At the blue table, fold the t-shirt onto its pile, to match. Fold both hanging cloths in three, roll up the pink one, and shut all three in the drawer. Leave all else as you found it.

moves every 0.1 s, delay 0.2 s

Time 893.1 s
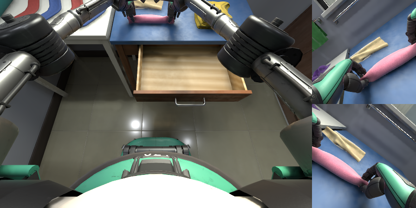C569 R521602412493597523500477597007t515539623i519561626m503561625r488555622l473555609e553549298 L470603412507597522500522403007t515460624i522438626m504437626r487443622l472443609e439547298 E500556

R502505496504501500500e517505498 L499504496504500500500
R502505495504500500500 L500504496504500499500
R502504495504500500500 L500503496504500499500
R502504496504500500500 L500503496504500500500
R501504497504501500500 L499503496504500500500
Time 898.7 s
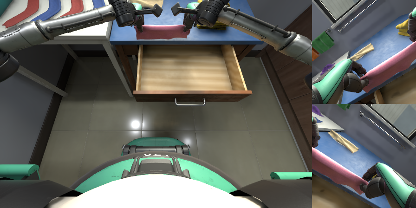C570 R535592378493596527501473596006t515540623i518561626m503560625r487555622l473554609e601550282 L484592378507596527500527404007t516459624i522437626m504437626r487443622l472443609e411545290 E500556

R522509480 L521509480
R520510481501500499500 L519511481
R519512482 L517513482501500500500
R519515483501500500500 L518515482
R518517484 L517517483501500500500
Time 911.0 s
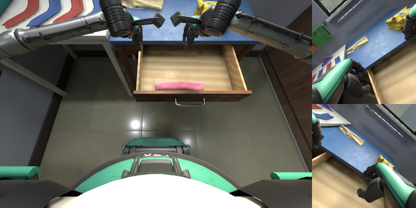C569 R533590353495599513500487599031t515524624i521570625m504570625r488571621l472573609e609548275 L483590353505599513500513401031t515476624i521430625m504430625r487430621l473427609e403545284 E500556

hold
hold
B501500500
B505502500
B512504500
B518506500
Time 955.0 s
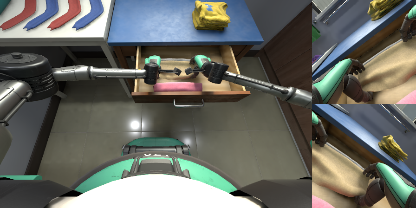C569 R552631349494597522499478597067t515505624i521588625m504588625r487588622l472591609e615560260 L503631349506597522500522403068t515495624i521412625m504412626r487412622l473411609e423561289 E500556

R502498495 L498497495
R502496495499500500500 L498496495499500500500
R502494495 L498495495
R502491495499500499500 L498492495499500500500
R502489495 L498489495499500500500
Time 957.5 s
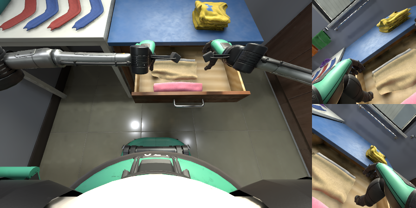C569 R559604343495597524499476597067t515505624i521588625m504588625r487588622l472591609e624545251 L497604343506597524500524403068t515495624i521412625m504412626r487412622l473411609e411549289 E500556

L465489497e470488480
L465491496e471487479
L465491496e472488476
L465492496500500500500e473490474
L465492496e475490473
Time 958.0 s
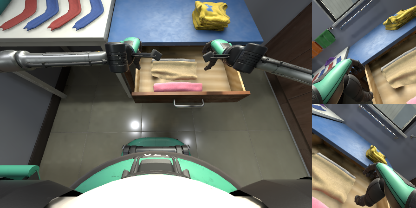C569 R559604343495597524499475597067t515505624i521588625m504588625r487588622l472591609e624545251 L481600341506597526500526403068t515495624i521412625m504412626r487412622l473411609e397544280 E500556

L465494496e477491472
L465494497e478491470
L465494496e480490469
L465495495
L465495495
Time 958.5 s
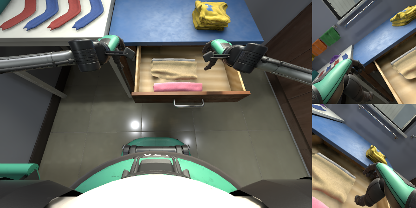C569 R559604343495597524499476597067t515505624i521588625m504588625r487588622l472591609e624545251 L465596339506596526500526403068t515495624i521412625m504412626r487412622l473411609e384539265 E500556

L465496496
L465496496
L465496496
L465496495
L464497495
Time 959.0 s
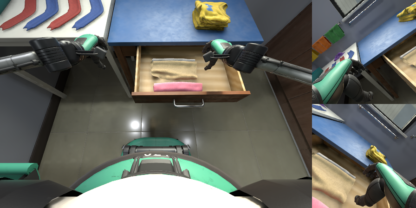C569 R559604343495597524499476597067t515505624i521588625m504588625r487588622l472591609e624545251 L447594337505596526500526403068t515495624i521412625m504412626r487412622l473411609e376535249 E500556

L464497495
L465498495
L466498495
L468499495
L478499497
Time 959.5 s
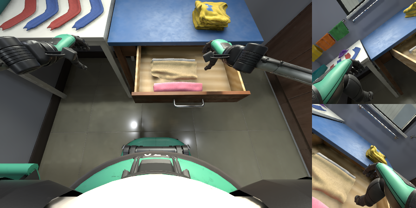C569 R559604343495597524499476597067t515505624i521588625m504588625r487588622l472591609e624545251 L427592335505596526500526403068t515495624i521412625m504412626r487412622l473411609e373531233 E500556

hold
hold
hold
hold
hold
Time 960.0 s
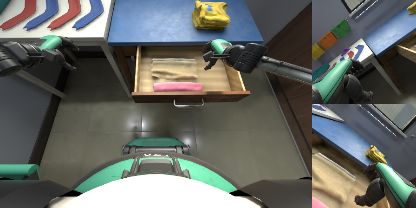C569 R559604343495597524499476597067t515505624i521588625m504588625r487588622l472591609e624545251 L418592333505596526500526403068t515495624i521412625m504412626r487412622l473411609e373529227 E500556

L501500499
hold
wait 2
R505500491503500499500t500506500i500495500m500494500r500494500l500492501
R509500482506501498500t500512500i500489500m500489500r500489500l500487501
R510501476508501498500t500513500i500488500m500488500r500488500l500487500
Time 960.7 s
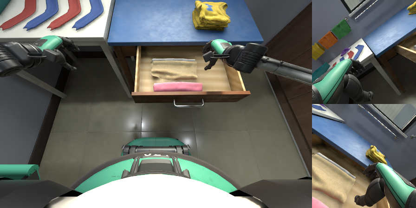C569 R559604343495597524499476597067t515505624i521588625m504588625r487588622l472591609e624545251 L418592333505596526500526403068t515495624i521412625m504412626r487412622l473411609e373529227 E500556

R509501475508501498500t500511500i500488500m500488500r500488500l500490500
R508503475508500498500t500509500i500495500m500494500r500495500l500496500
R506503474508500499500t500502500i500495500m500495500r500495500l500496500
R504503474508500499500t500502500i500496500r500497500
R504503473508501499500t500502499i500497499m500498499
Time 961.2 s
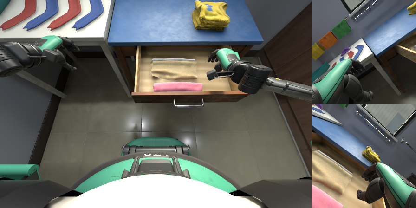C569 R564605332499593536500463593036t515521624i521573626m504572626r487572622l472574610e628541241 L418592333505596526500526403068t515495624i521412625m504412626r487412622l473411609e373529227 E500556

R503503473508501499500t501512498i500493499m500496499
R502504472507500500500t500501500i500499500m500499500
R500504470508500500500t500506499i500496500m500498500
R498505467508500500500t499496501i500503500m500502500
R496506463509500500500m500501500
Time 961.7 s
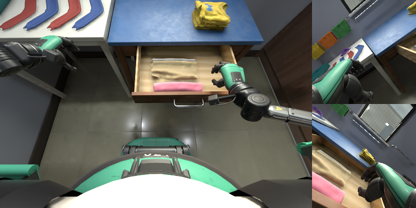C569 R566606319500587549500451587023t516529623i521566625m504567625r487570622l472571609e630536233 L418592333505596526500526403068t515495624i521412625m504412626r487412622l473411609e373529227 E500556

R495506461509500500500
R494506462509500500500
R493507466508500500500
R492508473506500500500
R492508479504500500500
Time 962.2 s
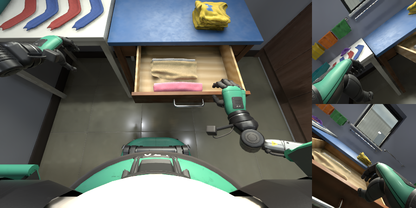C569 R564608301500578562500438578028t515525624i521569625m504569625r487569622l472571609e630536230 L418592333505596526500526403068t515495624i521412625m504412626r487412622l473411609e373529227 E500556

R491508487
R490509491
R490510495
R489511495e495517508
R487512496
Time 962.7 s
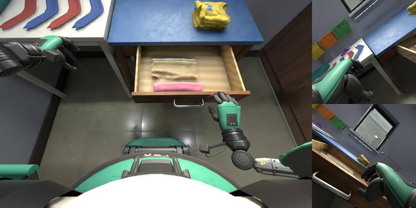C569 R560611292500574567500433574028t515525624i521569625m504569625r487569622l472571609e628544231 L418592333505596526500526403068t515495624i521412625m504412626r487412622l473411609e373529227 E500556

R486512497
R486514496
R485514497
R484515498
R485515499
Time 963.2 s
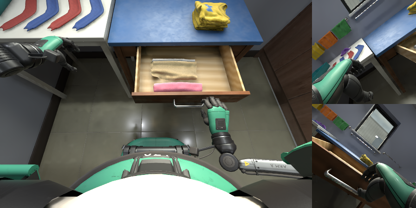C569 R553618290500574567500433574028t515525624i521569625m504569625r487569622l472571609e625554235 L418592333505596526500526403068t515495624i521412625m504412626r487412622l473411609e373529227 E500556

R490510499
hold
hold
hold
R498502502
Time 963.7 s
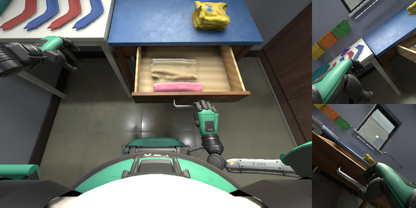C569 R547624289500574567500433574028t515525624i521569625m504569625r487569622l472571609e621563237 L418592333505596526500526403068t515495624i521412625m504412626r487412622l473411609e373529227 E500556

R496504504
R494506506499500500500
R494508507
R493509508499500500500
R492509508499500500500
R493508507498500500500
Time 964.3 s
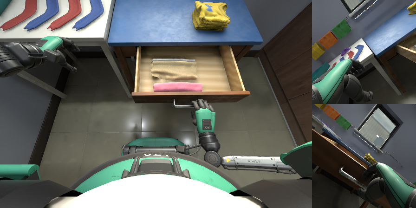C569 R545627291500575566500434575028t515525624i521569625m504569625r487569622l472571609e620565238 L418592333505596526500526403068t515495624i521412625m504412626r487412622l473411609e373529227 E500556

R493508507
R494507506
R495506505
R498503503499500500500
R499501501
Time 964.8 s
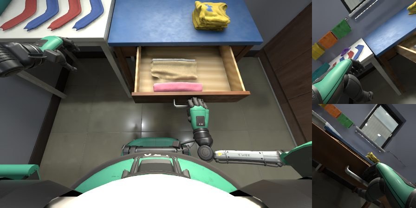C569 R542631294500576565500435576028t515525624i521569625m504569625r487569622l472571609e616570240 L418592333505596526500526403068t515495624i521412625m504412626r487412622l473411609e373529227 E500556

hold
hold
Rt500505500i500497500m500496500r500495500l500495500
hold
Ri500497500m500496500r500495500l500495500
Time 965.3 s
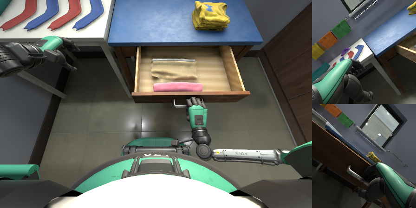C569 R541632295500577564500436577028t515525624i521569625m504568625r487569622l472571609e616570240 L418592333505596526500526403068t515495624i521412625m504412626r487412622l473411609e373529227 E500556

Rt500504500i500497500m500496500r500495500l500494500
Ri500497500m500496500r500495500l500494500
Rt500503500i500497500m500495500r500495500l500494500
Rt500504500i500497500m500495500r500495500l501499500
Rt500504500i500497500m500495500r500495500
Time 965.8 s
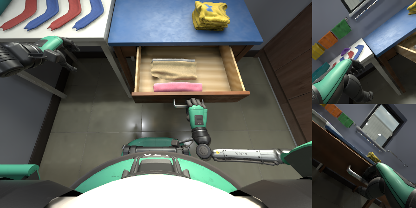C569 R541632295500577564500436577015t515532624i521564625m504561625r487561622l472562610e616570240 L418592333505596526500526403068t515495624i521412625m504412626r487412622l473411609e373529227 E500556

Rt500504500i500497500m500495500r500494500
Rt500504500i500496500m500495500r500494500
Rt500504500m500495500r500500499
Rt500504500i500496500
Rt500504500i500496500
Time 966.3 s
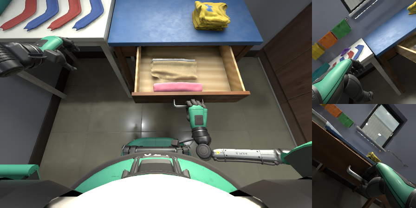C569 R541632296500577564500436577003t515538624i521559625m504553625r487555623l473562610e616570240 L418592333505596526500526403068t515495624i521412625m504412626r487412622l473411609e373529227 E500556

Rt500503500i500496500
Ri500496500
Rt500507498i500497499m500498499l500499499
Rt502520491i499490495m500494497r501497499l500498499
Rt504532483i498483492m501491495r501496498
Rt505533480i498482491m501490494r501495498
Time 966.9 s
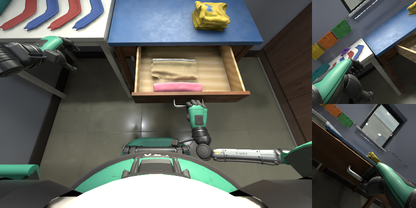C569 R541632296500577564500436577000t515542625i521555626m504551625r487556622l473562610e616570240 L418592333505596526500526403068t515495624i521412625m504412626r487412622l473411609e373529227 E500556

Rt505531481m501491495l501497500
Rt505531482r500497499
Ri493485493
Rt502530483m500494497l500496499
Rr500498499
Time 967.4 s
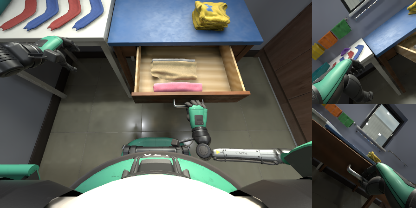C569 R541633296500577564500436577000t517547622i528552624m505547623r488554621l473562609e616570240 L418592333505596526500526403068t515495624i521412625m504412626r487412622l473411609e373529227 E500556

Rt505530482i501481491l501496499
hold
Rl502496499
R499496499i495483492m500493496
R499496502
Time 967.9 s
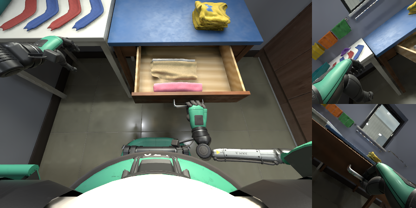C569 R541633295500577564499436577000t516548622i525553625m505547624r488554621l473563609e616570240 L418592333505596526500526403068t515495624i521412625m504412626r487412622l473411609e373529227 E500556

R499496505501500500500l501497499
R499496509i496482491m498494496
R499496513502501501500r500499500
R499496516502501501500l502498500
R500496516
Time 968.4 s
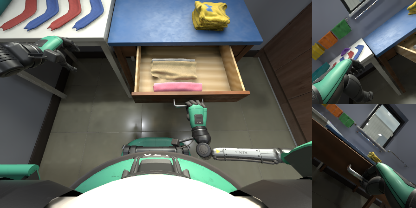C569 R541633297500577564499436577000t516547622i523553625m506546623r488553620l473562609e616570241 L418592333505596526500526403068t515495624i521412625m504412626r487412622l473411609e373529227 E500556

R500495516r501498499
R500495517502501500500t506529482l501498499
R500495519i497482491m502495497
R500495519t507530482e499499509
R500495519502500500500i498482491l500499500
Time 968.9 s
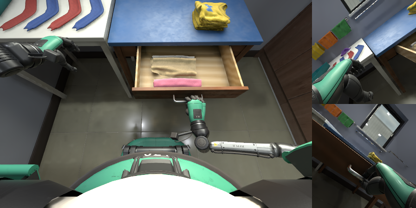C569 R540633303500576565499435576000t515548622i523553624m503545622r488552620l474562609e615571243 L418592333505596526500526403068t515495624i521412625m504412626r487412622l473411609e373529227 E500556

R500495520t505529483i499482492m500496498
R500495521502501501500
R500495521502501501500i499481491
R500495521i495481489m501495497l501498499
R500495521502500500500t505529483i496481490
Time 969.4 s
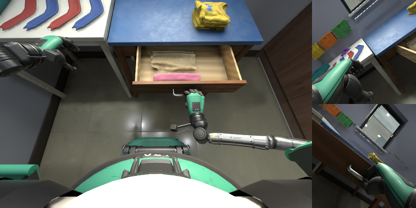C569 R541633312500574567499433574000t515548622i525552624m504545622r488552620l474562609e614571246 L418592333505596526500526403068t515495624i521412625m504412626r487412622l473411609e373529227 E500556

R501495521i499483491
R500495521502500500500i499482491m500496498l500499500
R500495521502501500500i497481490l501500500
R500494521502501500500t507529483l503500500
R500494521t505529483i497483491l505499499e497499510
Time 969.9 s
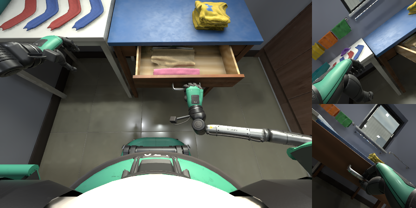C569 R540633319499573568499432573000t516548622i524552624m505545622r488551620l474562609e612572249 L418592333505596526500526403068t515495624i521412625m504412626r487412622l473411609e373529227 E500556

R500495521502500500500m500495497l498501500e497498510
R501495520i497482490l497503500e497499509
R500494519502500500500t508529483i496481490m501494497
R500494519m502494497l499501500
R501494518502501500500i497482491m501495497
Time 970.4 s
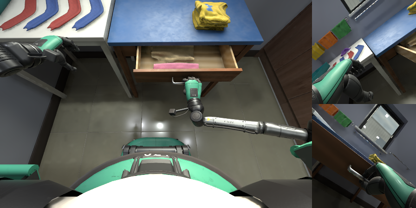C569 R540633329499572570499430572000t515549621i524551624m503545622r488551619l474563609e610573252 L418592333505596526500526403068t515495624i521412625m504412626r487412622l473411609e373529227 E500556

R500494517t504529482i498483491m499496497
R499495516l500499500
R500494516t504529483i497483492
R500494514502500501500i494486494
R500494513i495486493l500499500
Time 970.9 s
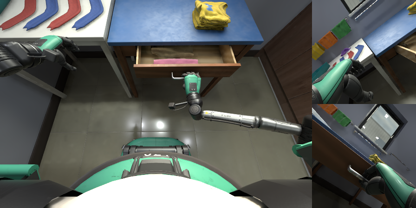C569 R540633336500571571499429571000t516549621i525551624m505545622r488551619l473564609e608574255 L418592333505596526500526403068t515495624i521412625m504412626r487412622l473411609e373529226 E500556

R500494512t505528483i499482491
R501494509
hold
Rl500499500
hold
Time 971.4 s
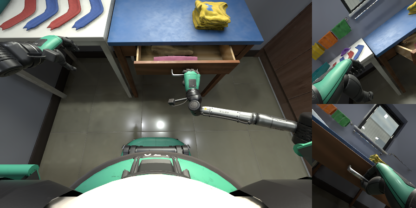C569 R540633341499570572500428570000t515549621i518556625m505545622r488551619l472563609e607574256 L418592333505596526500526403068t515495624i521412625m504412626r487412622l473411609e373529226 E500556

hold
R500494510502500500500
R500494517
R501494522502501500500l500499500
R501494522502501500500e494499511
R501494521
R500494520502500500500
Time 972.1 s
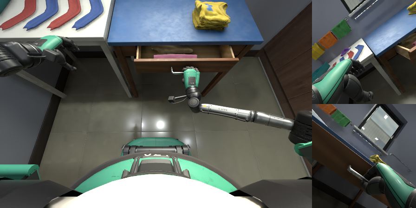C569 R540633345499569573499427569000t515549621i517556625m505545622r488551619l472562609e605575258 L418592333505596526500526403068t515495624i521412625m504412626r487412622l473411609e373529226 E500556

R501494519503500500500
R501495518l500499500
R501495517502501500500
R501495517
R501495516l501498500
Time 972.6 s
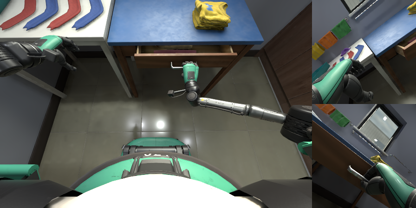C570 R540633354499566575499425566000t515549621i517556625m505545622r488551619l472562609e602575262 L418592333505596526500526403068t515495624i521412625m504412626r487412622l473411609e373529226 E500556

R501495516502500501500
R501495515
R501495514
R501495513501501500500
R501495513l500498500
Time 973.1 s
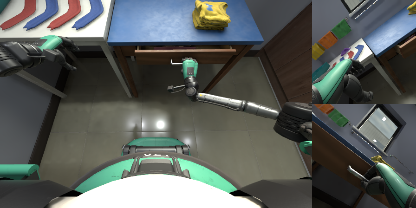C569 R540633360499565576499424565000t515549621i517556625m505545622r488551619l473561609e599576264 L418592333505596526500526403068t515495624i521412625m504412626r487412622l473411609e373529226 E500556

R501495512
R501495511
R501495510l500498499e497496507
R501495510l500497499
R501495509
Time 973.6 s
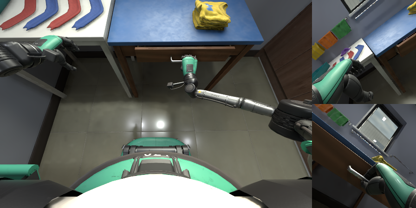C569 R540633365500565576499424565000t515549621i517556625m505545622r488551619l473561609e597577266 L418592333505596526500526403068t515495624i521412625m504412626r487412622l473411609e373529226 E500556

R501495509l500498500
R501495509
R501495508
R501495507l501497499
R501495506
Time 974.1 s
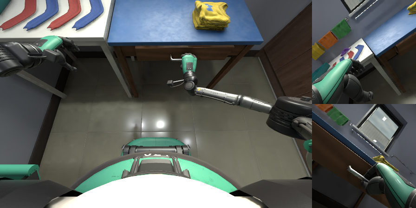C569 R540633368499564576499424564000t515549621i517556625m505545622r488551619l472560609e595576268 L418592333505596526500526403068t515495624i521412625m504412626r487412622l473411609e373529227 E500556

hold
R501495504l500498500
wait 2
Rl501497499
R501495504
R501495505
R501495506
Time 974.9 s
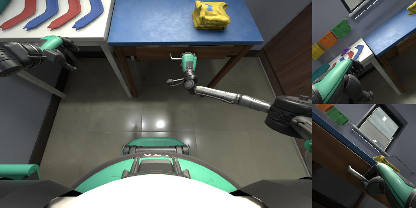C569 R540633369499564576499424564000t515549621i517556625m505545622r488551619l472560609e595576269 L418592333505596526500526403068t515495624i521412625m504412626r487412622l473411609e373529227 E500556

R501495506
R501495507
R501495507
R501495507
R501495506
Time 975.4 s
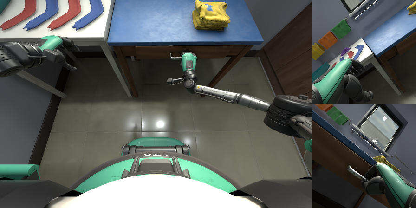C569 R540633371499564576499424564000t515549621i517556625m505545622r488551619l473559609e594576269 L418592333505596526500526403068t515495624i521412625m504412626r487412622l473411609e373529227 E500556

R501495505
hold
hold
R501495504
R501495505
R501495506
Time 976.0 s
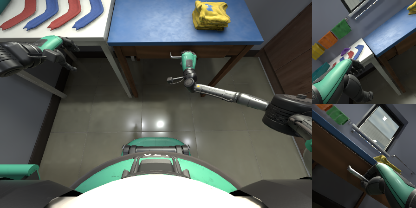C569 R540633372499564576499424564000t515549621i517556625m505545622r488551619l473559609e593576270 L418592333505596526500526403068t515495624i521412625m504412626r487412622l473411609e373529227 E500556

R501495506
R501495506l500498500
R501495507
R501495508
Rl500498499
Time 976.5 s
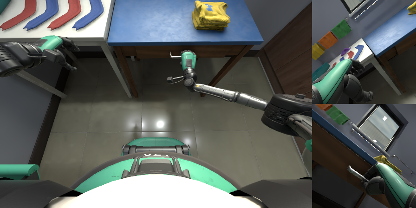C569 R540633373499564576499424564000t515549621i517556625m505545622r488551619l473559609e593576270 L418592333505596526500526403068t515495624i521412625m504412626r487412622l473411609e373529227 E500556

hold
R501493505l500499500
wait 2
Rl500499500
R501493505
R501493506l500499500
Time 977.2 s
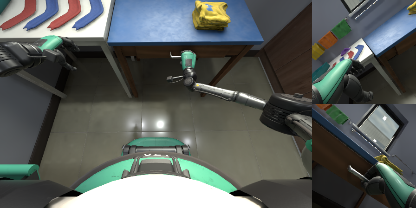C569 R540633374499564576500424564000t515549621i517556625m505545622r488551619l473556609e592577270 L418592333505596526500526403068t515495624i521412625m504412626r487412622l473411609e373529226 E500556

R501493506
R501493506l500499500
R501493507
hold
Rl500499500
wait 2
R501493503t504524486i502483492m500499499r499502501l500501500
R501492500t502506496i502494496m500509502r499509502l499508501
R501492498t500484502i502508500m499518503r499516502l499512501
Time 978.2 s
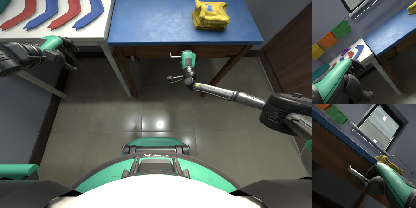C569 R540633375499564577499423564000t515548622i518555625m505545622r488551619l473554609e591577271 L418592333505596526500526403068t515495624i521412625m504412626r487412622l473411609e373529227 E500556

R500493496t500476503i502513500m499524504r500512501l500514500
R500495494t499474503m499519503l500510500
R501498496t499486501i501510501m499514502r500506500l500506499
R501500498t500496501i501504501m499511502
Rt500501500i500501500m500510502
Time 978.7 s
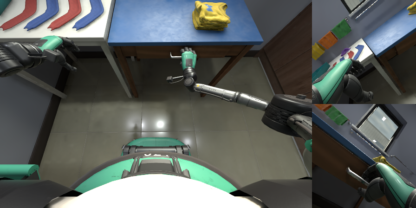C569 R540631373500564577500423564022t515527624i521567625m504562624r488566622l473569610e593577270 L418592333505596526500526403068t515495624i521412625m504412626r487412622l473411609e373529227 E500556

Rt500502500m500509502
hold
hold
Rm500507502
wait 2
R501496498
R501493494
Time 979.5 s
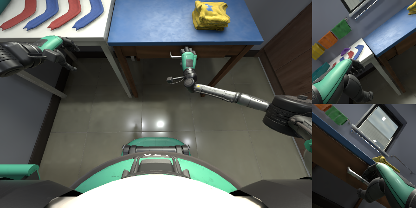C569 R540631372500564577500423564031t515524624i521570625m504570625r487570621l472572609e594576269 L418592333505596526500526403068t515495624i521412625m504412626r487412622l473411609e373529227 E500556

R501491490
R501491487m500498499
R500489486m500495499e511494496
R500489487m500495499
R500490489
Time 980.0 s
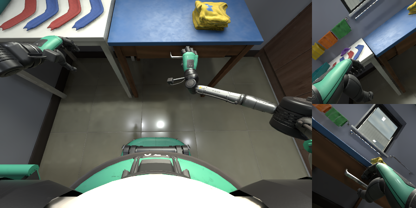C569 R540628368500564577500423564033t515524624i521570625m504575626r487570621l472572609e597575267 L418592333505596526500526403068t515495624i521412625m504412626r487412622l473411609e373529227 E500556

R500493490
R500495494m500499500
hold
hold
hold
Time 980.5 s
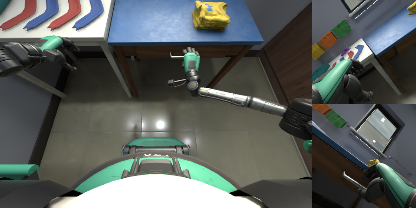C569 R540624363500564577500423564031t515524624i521570625m504570625r487570621l472572609e601573265 L418592333505596526500526403068t515495624i521412625m504412626r487412622l473411609e373529227 E500556

R504495494499499500500t500494500i500506500m500506500r500506500l500506500
R507491487498499500500t500488500i500512500m500512500r500512500l500512500
R510488484497500500500t500484500i500516500m500516500r500514500l500516500
R509489484496500500500t500482500i500517500m500517500r500516500l500515499
R510489486496499501500t500482500i500517500m500517500r500516500l500514497
R510489486496499501500t500485500i500513501m500515500r500513500l500511496
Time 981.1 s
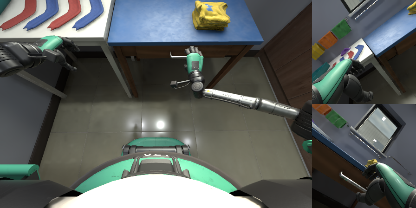C569 R543621358499567575500425567058t515511624i521584625m504584626r487583622l472587609e606571263 L418592333505596526500526403068t515495624i521412625m504412626r487412622l473411609e373529227 E500556

R510488487496500500500i500508500r500510500
R510488487496500500500
R510488488496499500500t500499500
R511488489496499501500
R511488490496500501500
